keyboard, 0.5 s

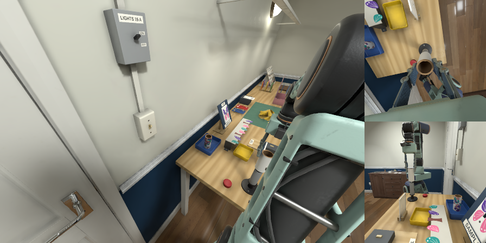R 370 428 378, -1 100 1, 79 1 -62, 46. Base. Camera 686, 0 56 83, 100 0 0

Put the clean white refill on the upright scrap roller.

> f37 w1 x4
